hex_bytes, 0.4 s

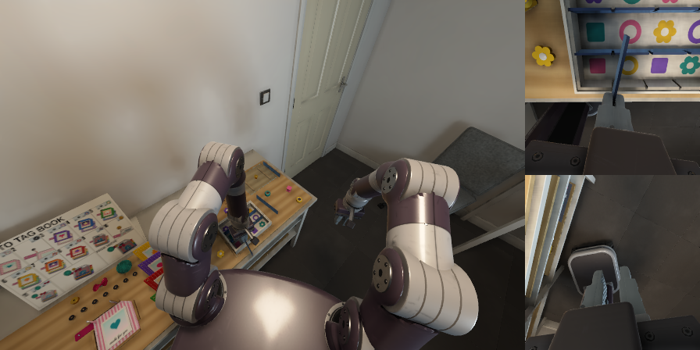R 332 693 360, 0 100 0, 98 0 -21, 20. L -85 785 325, 1 100 1, 86 -1 51, 2. Base. Camera 1715, 0 74 67, 100 0 0

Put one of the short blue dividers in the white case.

800800800800800800C9A8617EA80A805803BCBFF3800800800
